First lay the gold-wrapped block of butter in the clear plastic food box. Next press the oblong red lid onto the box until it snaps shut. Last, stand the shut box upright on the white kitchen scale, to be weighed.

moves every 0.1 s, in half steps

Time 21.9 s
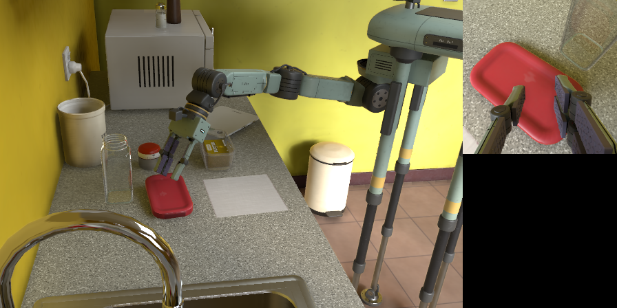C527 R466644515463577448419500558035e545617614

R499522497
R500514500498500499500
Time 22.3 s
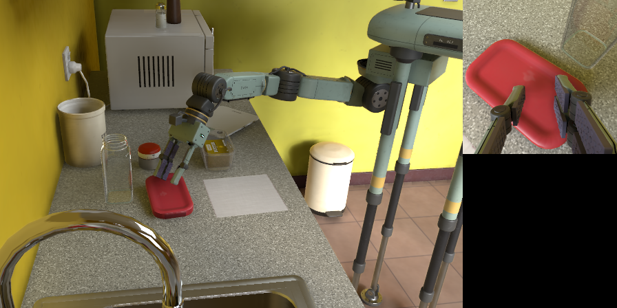C527 R466646515463577447419500558035e544619616

hold
R502504501
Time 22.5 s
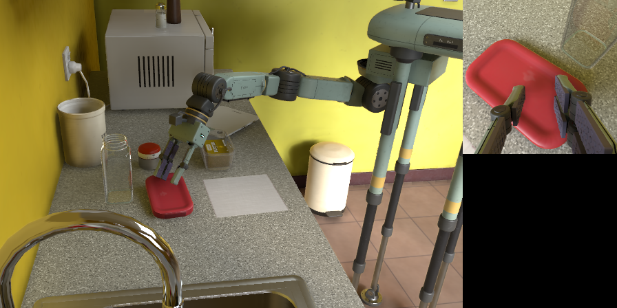C527 R466646515463576447419500558035e544619616

R512506502
R523508505
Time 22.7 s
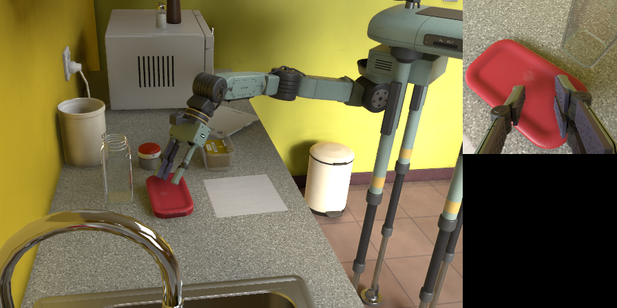C527 R467646515463576447419500558035e544619617

R544508508
R557508512
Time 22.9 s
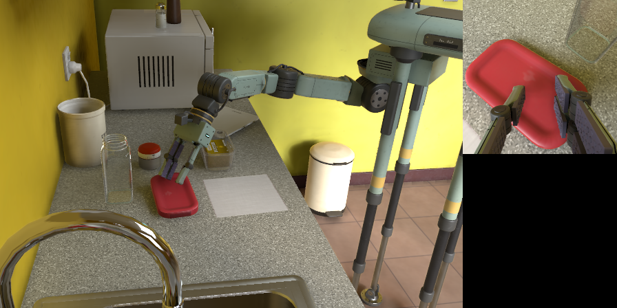C527 R470646516462576447419500558035e542618622

R569510514
R569510515
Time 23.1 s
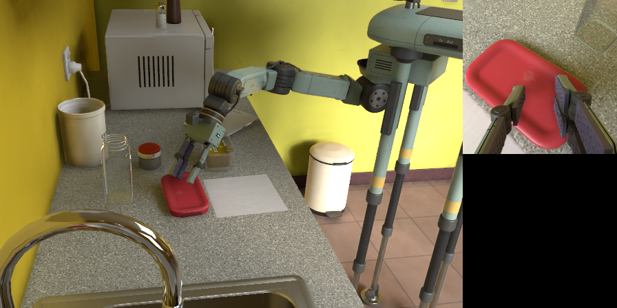C527 R477647517462576447419500558035e540617629

R562510511
R549510509
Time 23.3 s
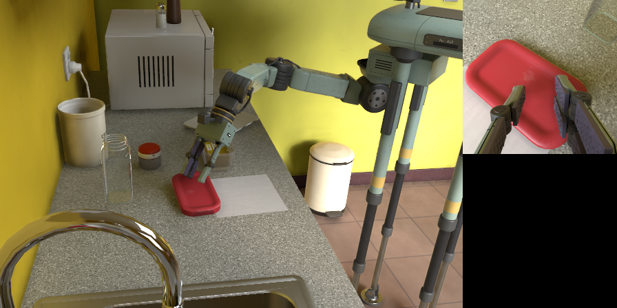C527 R484647518462576447419500558035e539616634

R530510505
hold
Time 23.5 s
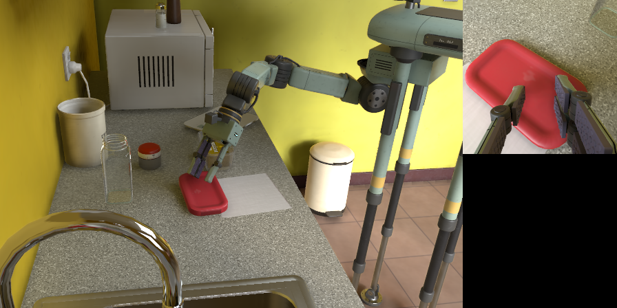C527 R487647519462576447419500558035e539615636

hold
hold
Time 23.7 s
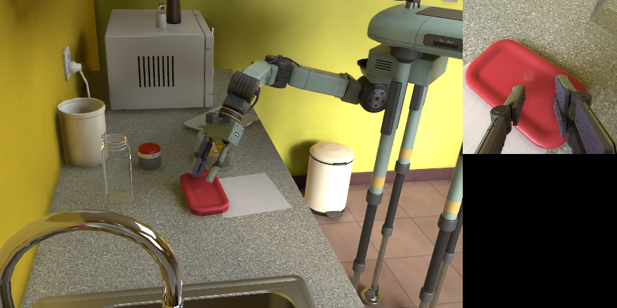C527 R487647519462576447419500558035e539615636

R506508502501506498500
R512508502501514498500
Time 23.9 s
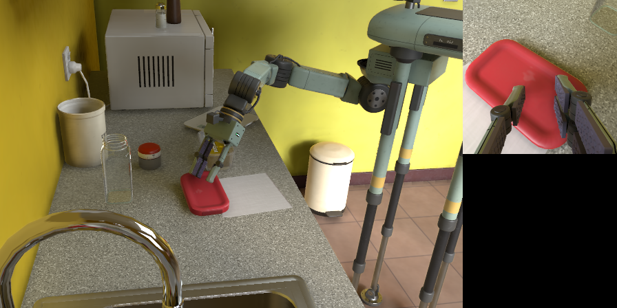C527 R488647519461576448420500560035e539614636

R516508503501518498500e503494499
R516508503501518498500
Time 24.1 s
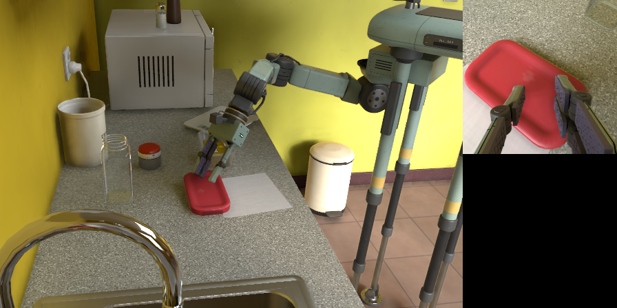C527 R490647520457576451424500565035e540613636

R516508503501518498500
R516508501501520498500
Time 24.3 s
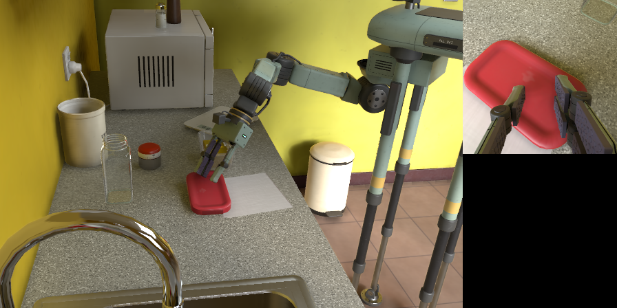C527 R491647520454576454428499570035e540612636

R517508499501520498500
R517508499499518497500
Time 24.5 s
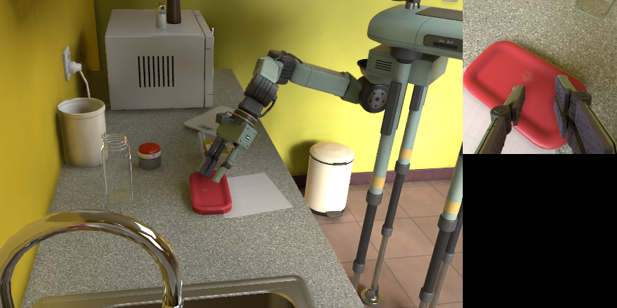C527 R493647520451576457433499575035e541611635

R519508500499518497500
R517504499501518498500
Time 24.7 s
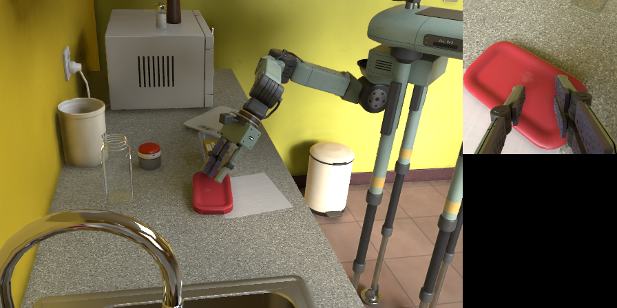C527 R495647520449576460438500578035e541609634

R511490497501510496500
R505474497501498496540
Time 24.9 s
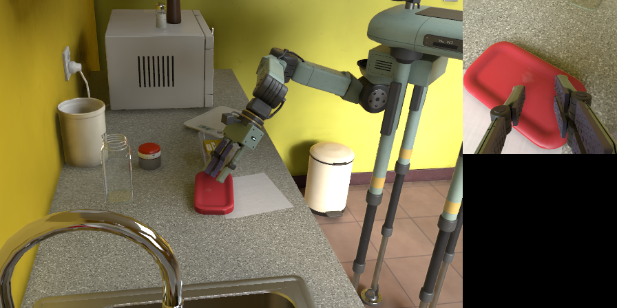C527 R496645520449577461440500580035e542608632

R499474497504484495540
R499488496504472495540
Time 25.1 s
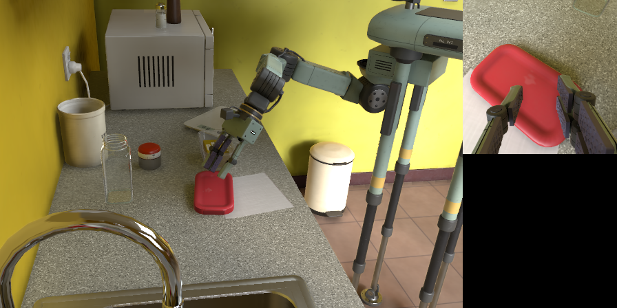C527 R496643520453578459434500576044e542608632

R498502493504466493540
R497502495506464494540
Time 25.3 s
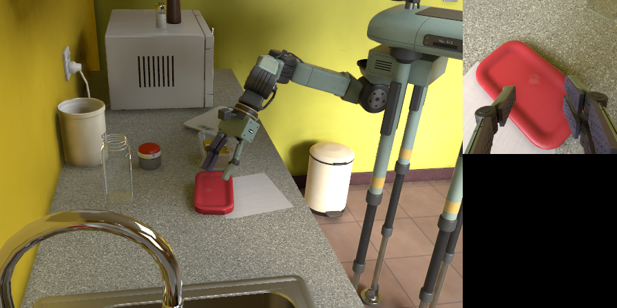C527 R496643519460580455426501567061e541609633

R497500495508464494540
R498502493508464494540
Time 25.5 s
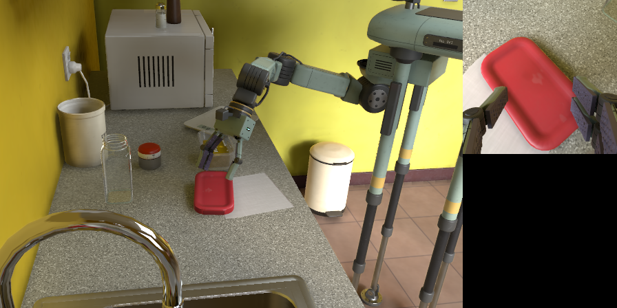C527 R495643518468582453418500557079e541611632

R498504493508466496539
R497504495508464496500
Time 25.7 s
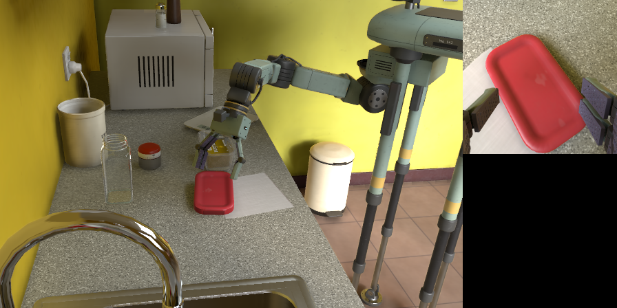C527 R495643518475584452411500546096e541613630

R497504495508464496500
R497502495508464496500
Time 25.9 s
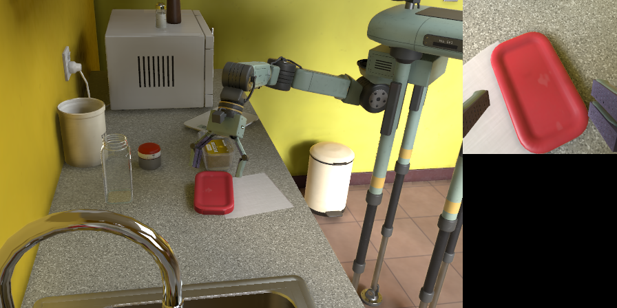C527 R495644517483585451406501534113e541615628

R497502495509464499500
R497502495509464499500
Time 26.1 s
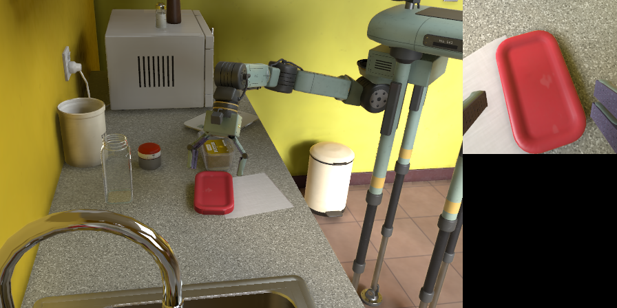C527 R495644517490587452402500522113e542615624

R497502495509466499500
R497502497509468499500
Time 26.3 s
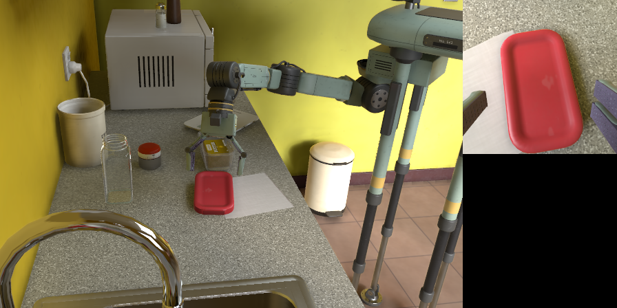C527 R494644516496589454401501510113e544616618

R499502497508474501500
R499500497506480502500
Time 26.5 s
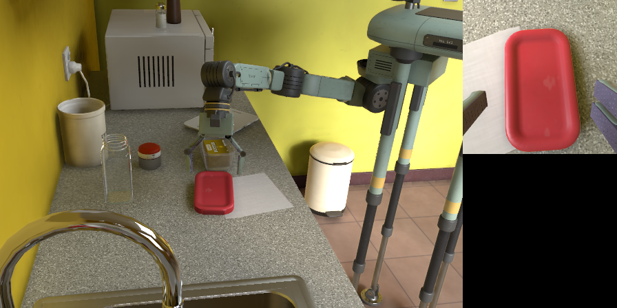C527 R494644516500590456400501501113e547615613

hold
R500500500
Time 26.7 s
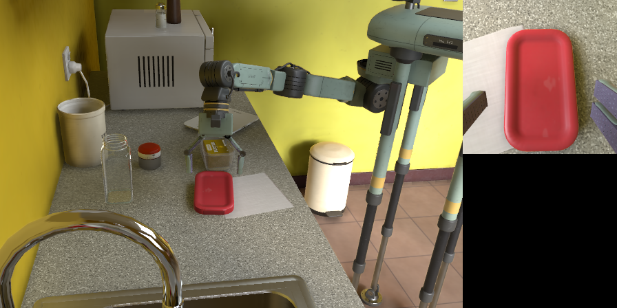C527 R494644516501590456400500498113e548615610

R500502500500500500500
hold
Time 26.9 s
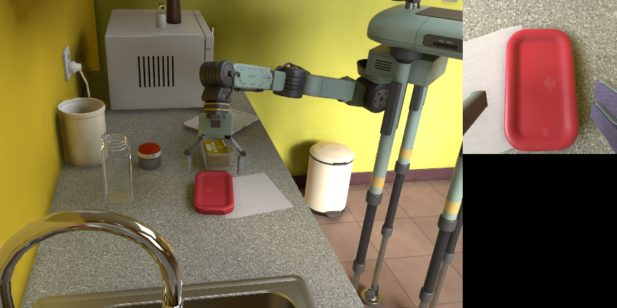C527 R494644516501590456400500498113e548615610

hold
R499512496500500500497
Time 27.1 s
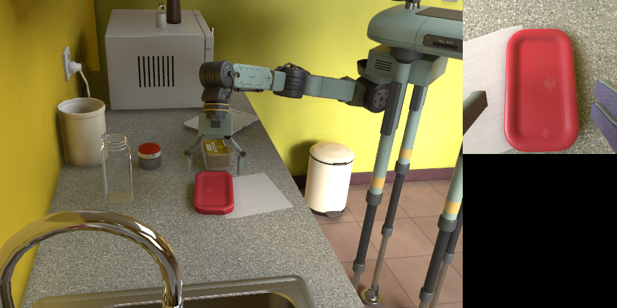C527 R494645516501590456400500498113e548615610

R499524491500498500500
R499534489500496500500
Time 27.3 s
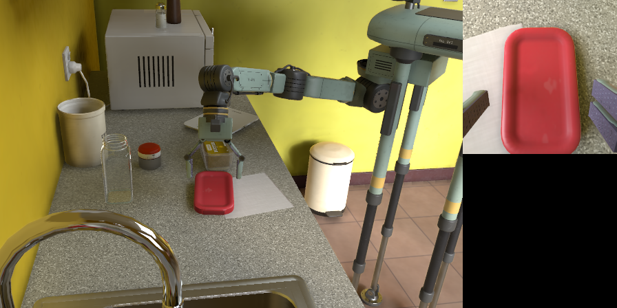C527 R494648515502590456400501497110e548616609

R499534489500496500500
R502530494
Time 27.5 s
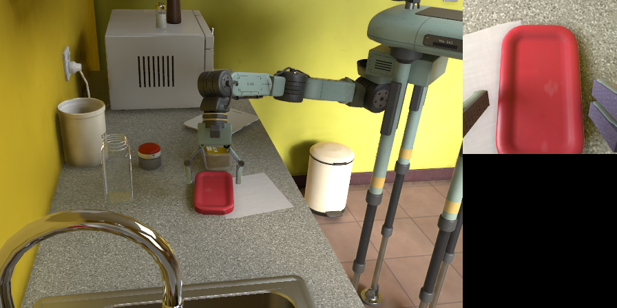C527 R494651514502590456400501496110e548618609

R501524496
hold
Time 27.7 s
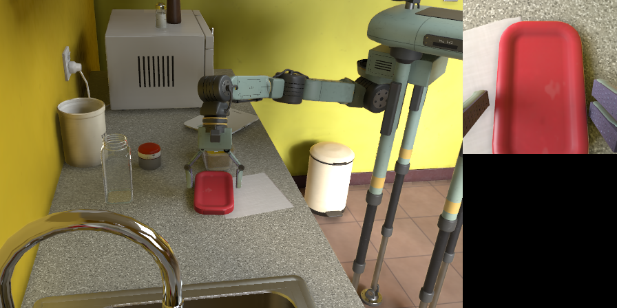C527 R494653514502590456400501496110e547619609

hold
hold
R500500500500498500484
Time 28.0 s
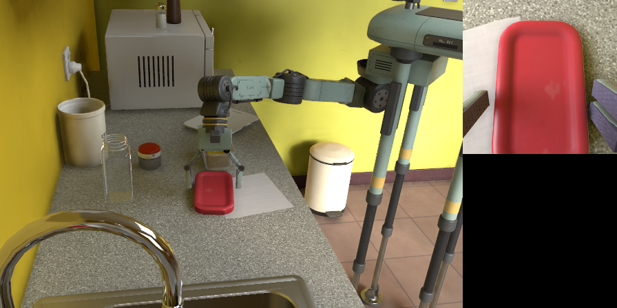C527 R494653514502590456400500496110e547619609

hold
hold
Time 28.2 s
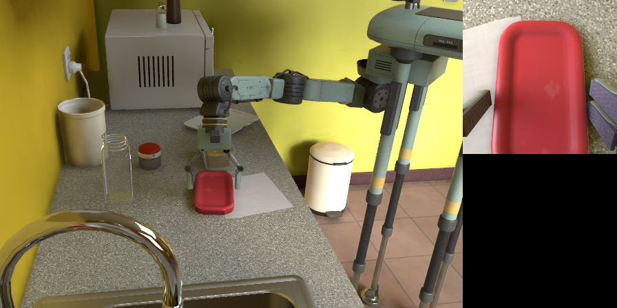C527 R494653514503590456400500495103e548619609

hold
hold
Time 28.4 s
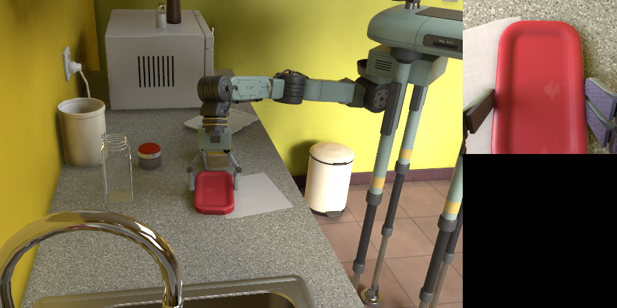C527 R494653514503590456400500495097e548619609

hold
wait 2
R506482502
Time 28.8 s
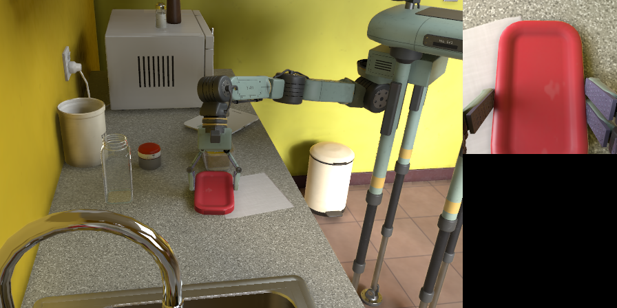C527 R494653514503590456400500495097e548619609

R512460502
R522432503
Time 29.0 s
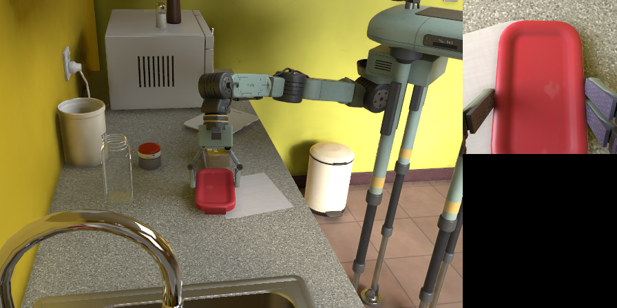C527 R495650514503590456400500495097e548618609

R527418507
R525416521499498502500
